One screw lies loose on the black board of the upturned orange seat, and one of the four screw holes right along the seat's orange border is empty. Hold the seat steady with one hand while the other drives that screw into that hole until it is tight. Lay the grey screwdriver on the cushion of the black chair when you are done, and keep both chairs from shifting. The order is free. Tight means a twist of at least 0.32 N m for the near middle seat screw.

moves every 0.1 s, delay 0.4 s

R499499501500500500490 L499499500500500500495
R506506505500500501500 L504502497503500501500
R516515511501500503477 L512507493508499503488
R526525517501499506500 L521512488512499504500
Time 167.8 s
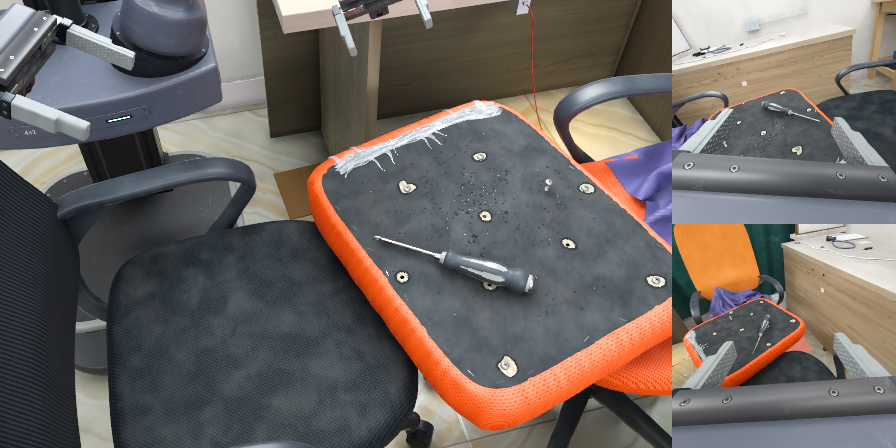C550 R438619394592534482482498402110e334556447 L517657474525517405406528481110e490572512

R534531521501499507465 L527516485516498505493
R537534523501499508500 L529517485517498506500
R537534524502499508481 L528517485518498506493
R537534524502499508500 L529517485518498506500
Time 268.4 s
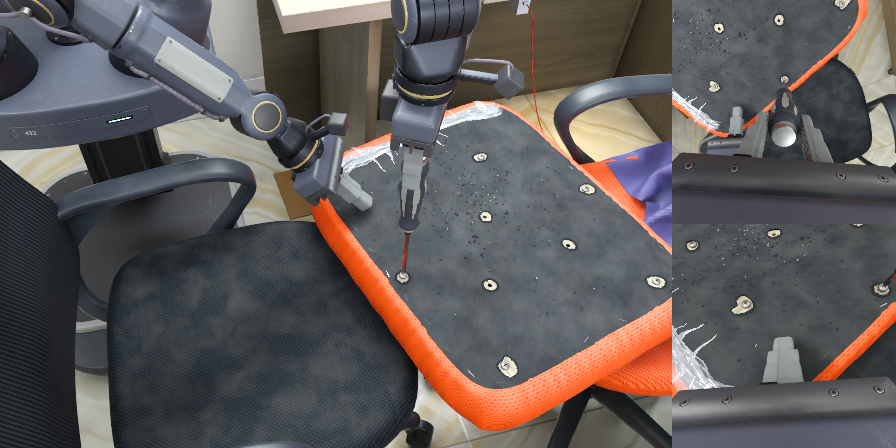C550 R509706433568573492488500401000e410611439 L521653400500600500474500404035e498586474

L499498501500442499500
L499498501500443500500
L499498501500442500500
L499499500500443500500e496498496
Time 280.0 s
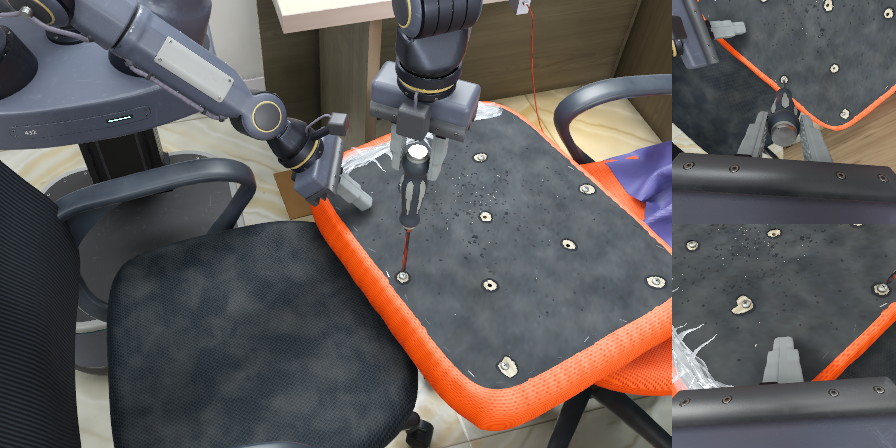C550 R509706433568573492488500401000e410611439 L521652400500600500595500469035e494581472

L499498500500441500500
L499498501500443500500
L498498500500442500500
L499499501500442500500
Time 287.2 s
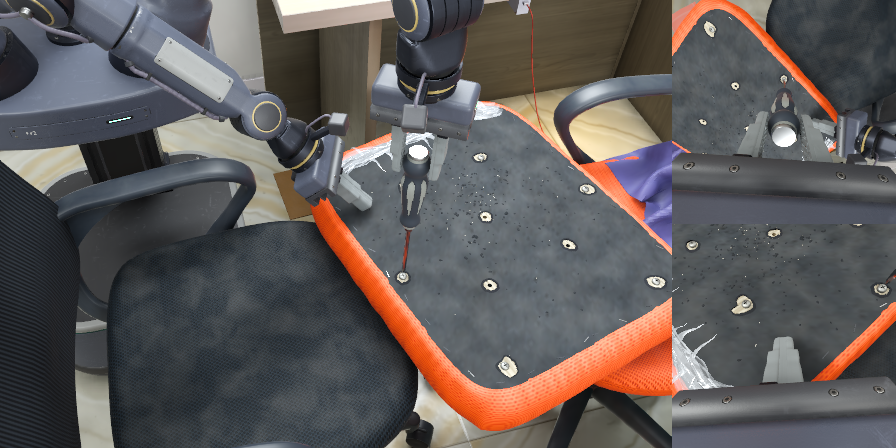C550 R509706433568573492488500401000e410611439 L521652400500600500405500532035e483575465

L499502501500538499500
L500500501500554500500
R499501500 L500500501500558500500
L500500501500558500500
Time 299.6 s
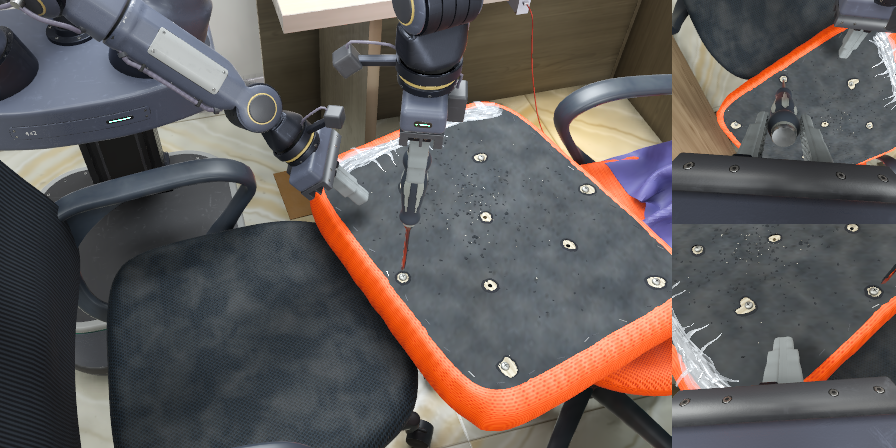C550 R507701433568573492488500401000e409607438 L521651399500600500503500600035e488577469

R454474495500507501527 L498498500499452499500
R448478493500508500500 L490497498498465500500e496496501
R446480491500508500539 L482497497497478501500
R444480490500509501500 L475496495496483501500
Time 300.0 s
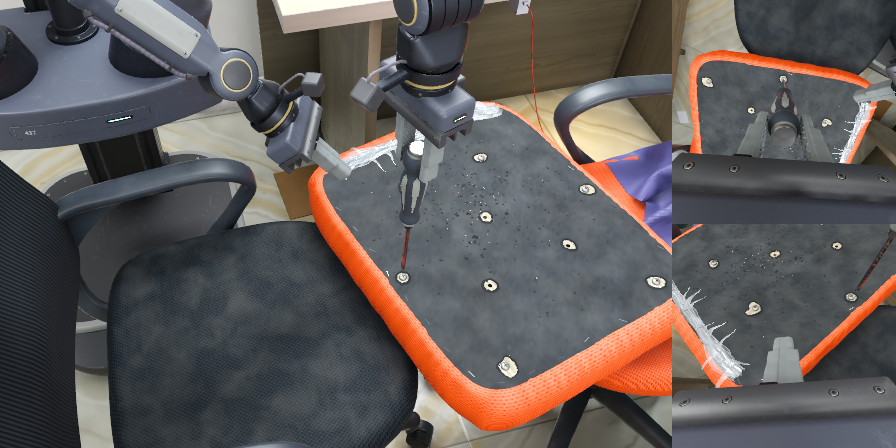C550 R499687433568573491487500401000e402593440 L521651399500600500435499576035e485576467

R445481490500509501523 L471495493495483501500
R445482490500508501500 L469495493494483502500
R445482491500508501512 L470495493494482502500
R444481491500509500500 L471497492495482502500
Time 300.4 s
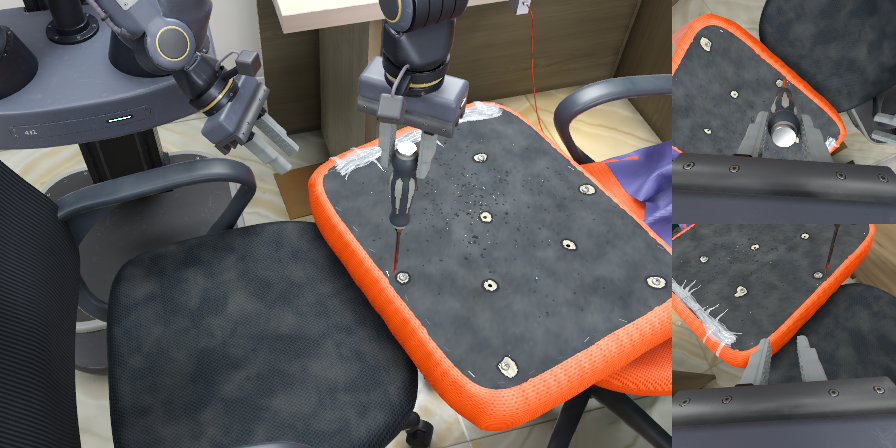C550 R477678429566573484476500403036e395575460 L516650398500600497408501539035e482573468

R445481491500509500512 L472501490495483501500
R446482490499508501500 L470509484492488501500
R444481490499508501513 L466516478490493501500
R444481491500508501500 L465525473489497500500
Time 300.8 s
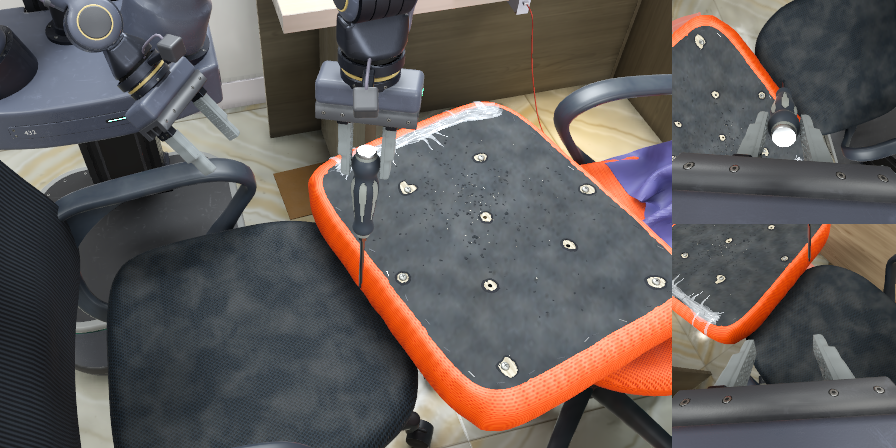C550 R454670425563574476464501407064e383565469 L504649395499599489401501514035e477568471

R444481490500508501512 L467530470489499500500e491505480
R444481489500509501500 L468533469489500500500e485506474
R445481490500509500509 L469533469489500500500e479507470
R451483492500507500500 L470532469489500500500e477508468
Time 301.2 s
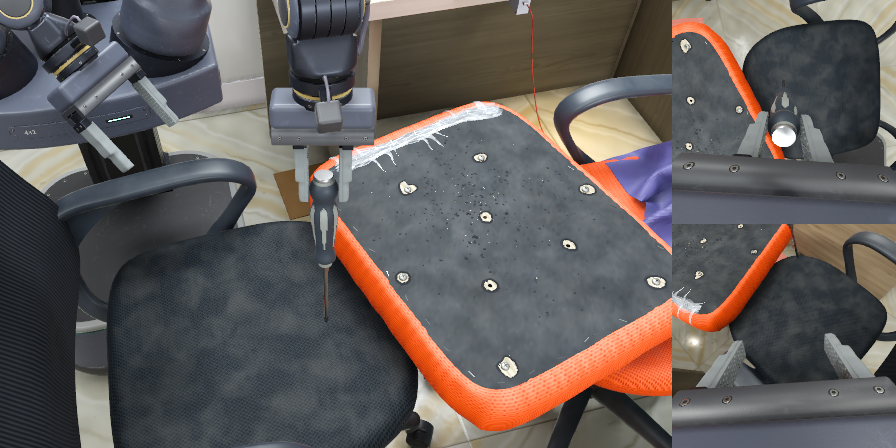C550 R432662421560574468453500412089e367557473 L492654387500598478400500499035e474566471

R459486494499506501500 L469533469489500500500e476511466
R477492496499504501500 L471533473488500499500e478513468
R491496499 L473533481489500499500e481515472
L484525501493500499500e491508487
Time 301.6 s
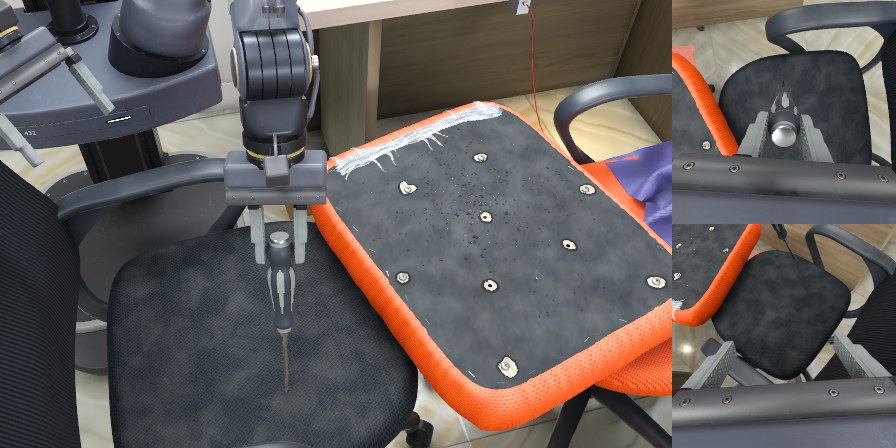C550 R409654416556574462443501418110e340552470 L479668374500593463400499498035e468569461

L492519521e502501500
L498515533e511497508
L500516535e515499509
L500520535
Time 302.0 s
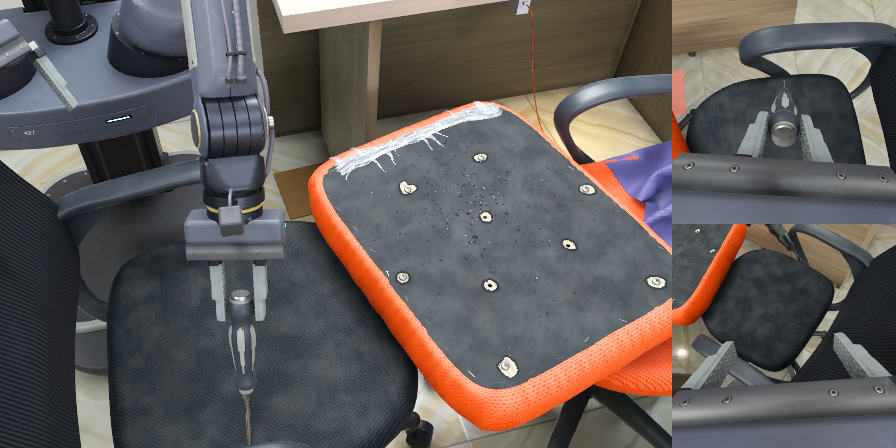C550 R401652415553574459439500421110e323553469 L468682364501586450400500498035e459574448

L499522534
L499524533
L500525532
L500528530
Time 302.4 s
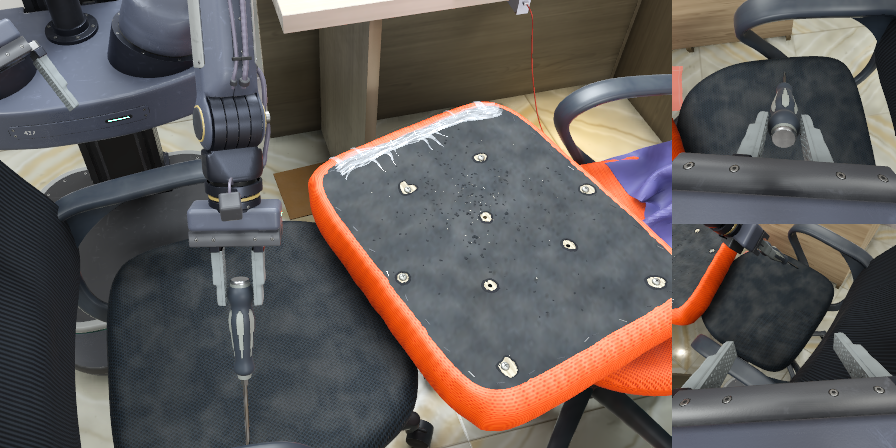C550 R401652415553574459439500421110e323553469 L466688375502585448400500498035e462573450

L499530528e526521494
L499531525e525525492
L500531523e522526491
L500527518e516524491
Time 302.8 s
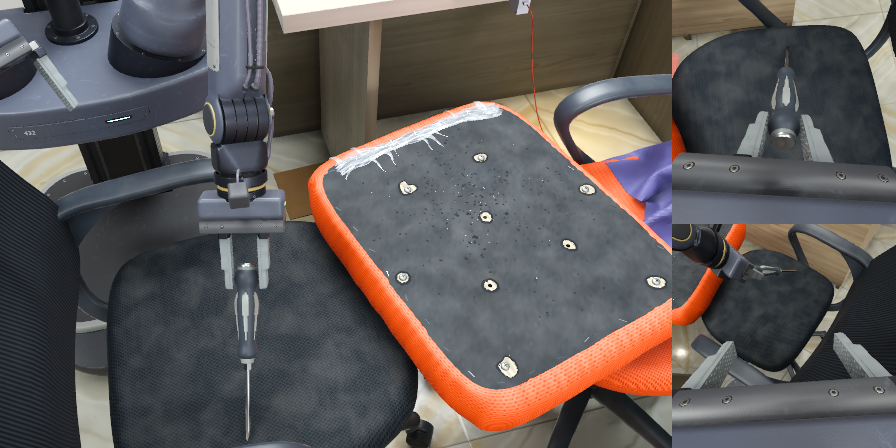C550 R401652415553574459439500421110e323553469 L466699390502585448400500498035e470576451

L499525515e513524491
L499524512e511523490
L500523511501500500500e510523491
L500519508e508520493
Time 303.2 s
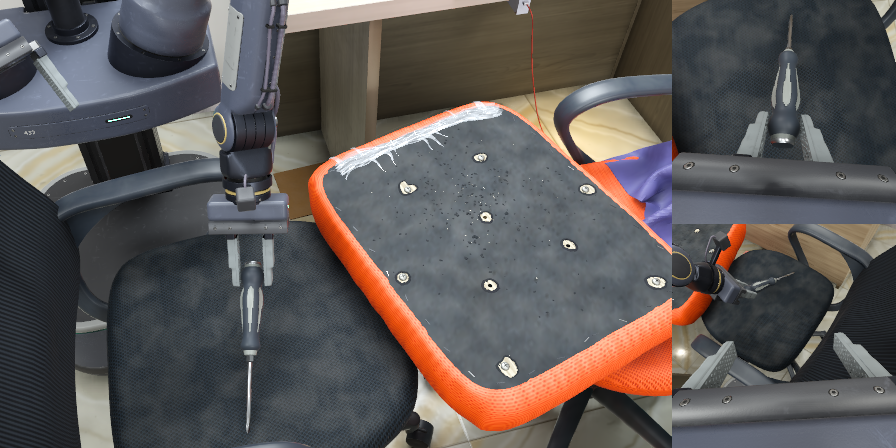C550 R401652415553574459439500421110e323553469 L466712399501585448400500498035e479586448

L500515506e505516494
L499511504e503512495
L500508503e501509496
hold
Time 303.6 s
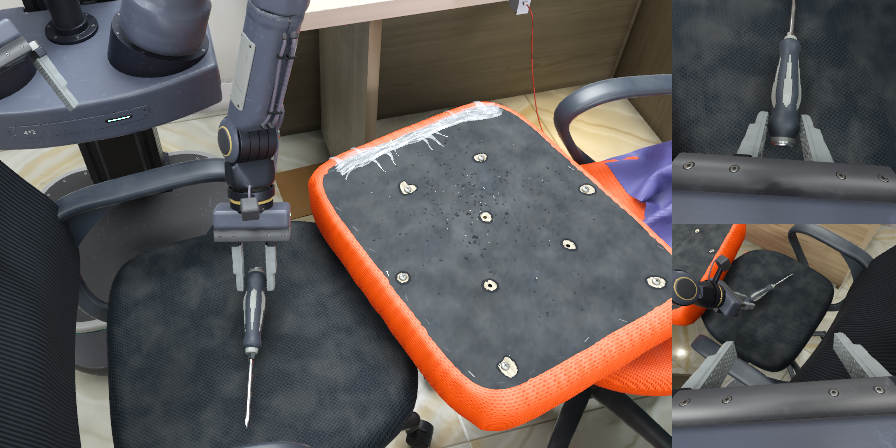C550 R401652415553574459439500421110e323553469 L466723404501586449400500498035e485596444

L500501501
hold
hold
hold
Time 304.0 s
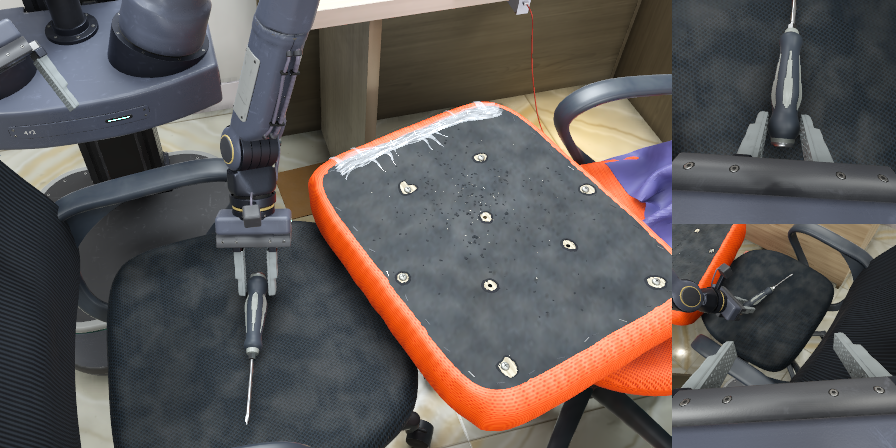C550 R401652415553574459439500421110e323553469 L466727405501586449400500498035e487602442

hold
R500500501
L500500501
hold
R499500501
hold
L500499501500500500523
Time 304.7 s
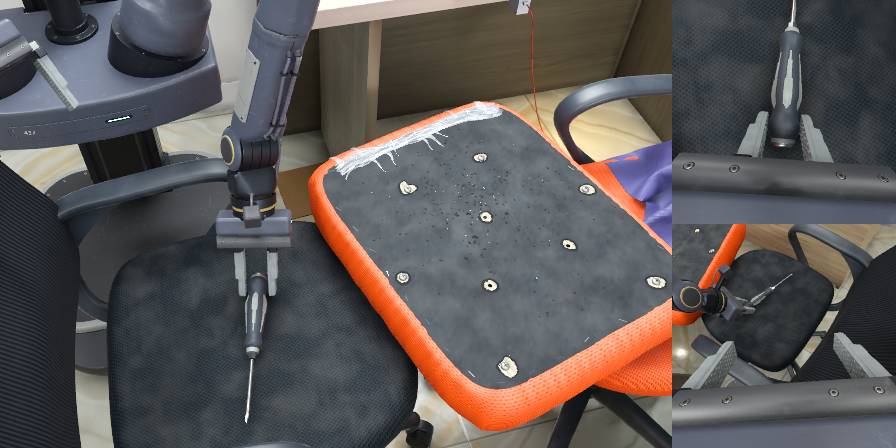C550 R401652415553574459439500421110e323553469 L466727405501586449400500498035e487602442

hold
hold
L500499500
hold
hold
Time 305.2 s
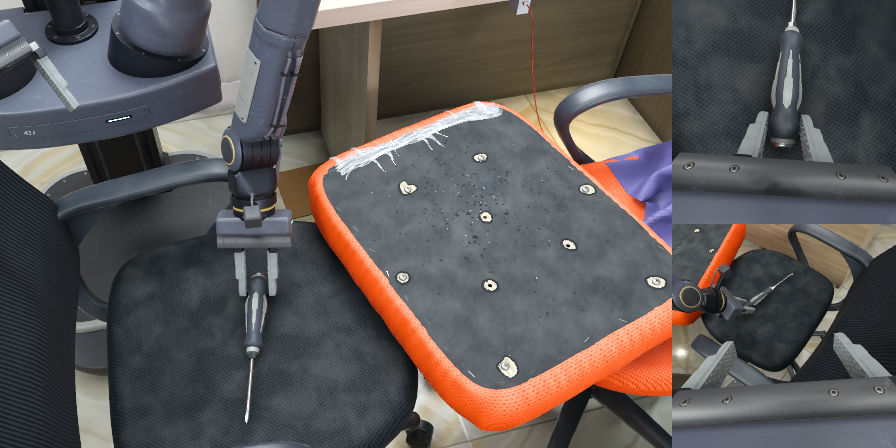C550 R401652415553574459439500421110e324553469 L466728406501586449400500498036e487602442

L500498501
L499490501
L499480502
L499471502
L500466503499500500518
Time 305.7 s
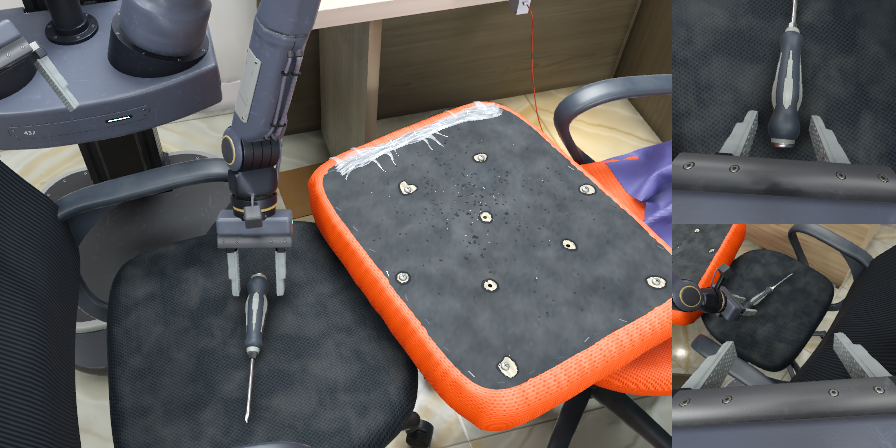C550 R401652415553574459439500421110e324553469 L466727405501586449400500498058e487602442

L500458502497500500500
L500450502494500500538e492460533
L499445502492500500500e490459539
L499445502492500500540
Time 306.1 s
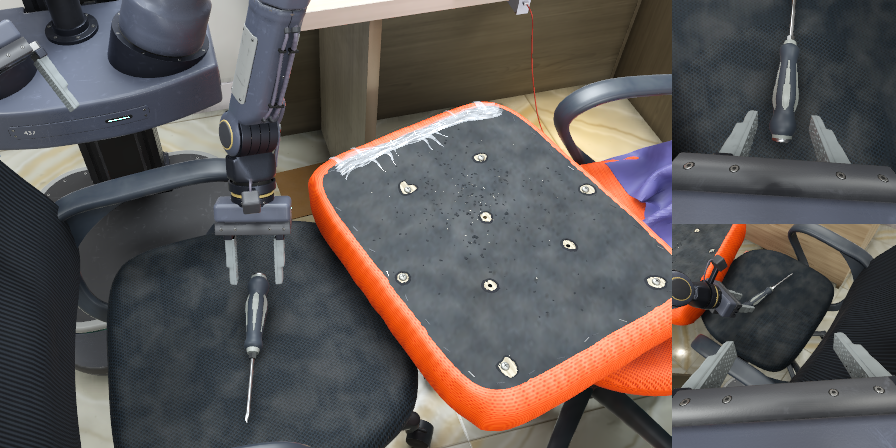C550 R401652415553574459439500421110e324553469 L466719406501586449400500498058e486595446

L499450501493500500534
L500461501494500500500
L500477501496500500500
L500491500
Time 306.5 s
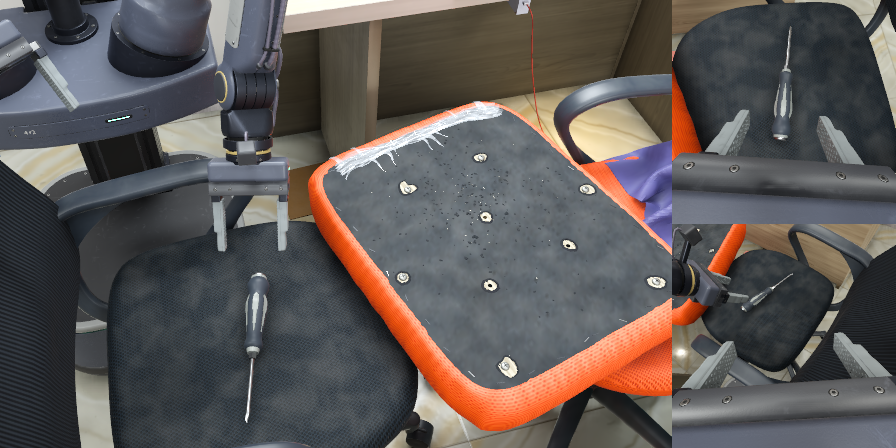C550 R401652415553574459439500421110e324553469 L466698407501581441400500498083e482579459

hold
hold
hold
hold
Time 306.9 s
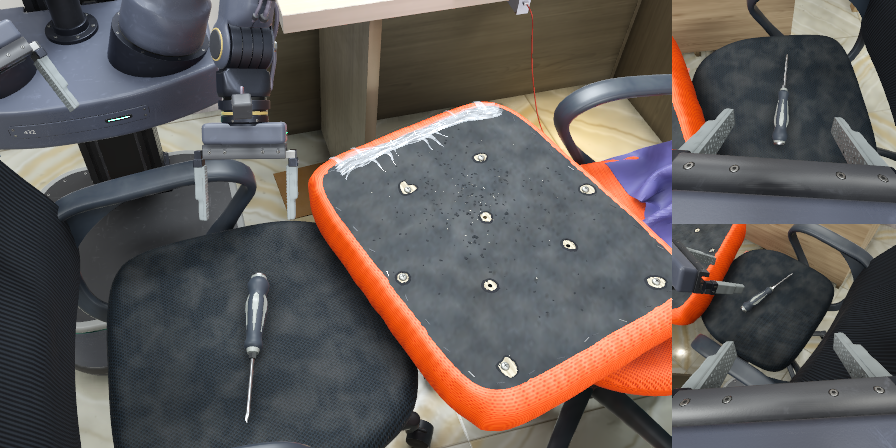C550 R401652415553574459439500421110e324553469 L466684407501577436400500498110e479568474

hold
hold
L499499501
hold
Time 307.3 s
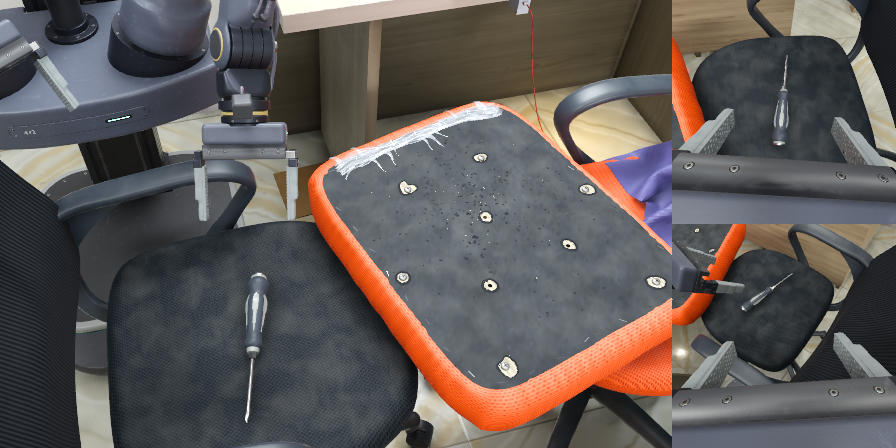C550 R401652415553574459439500421110e324553469 L466684407501577436400500498110e479568474

hold
hold
hold
hold
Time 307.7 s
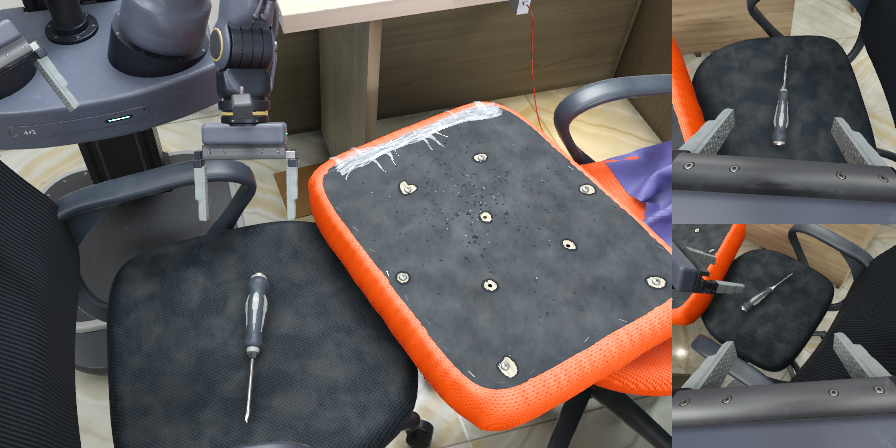C550 R401652415553574459439500421110e324553469 L466684407501577436400500498110e479568474

done
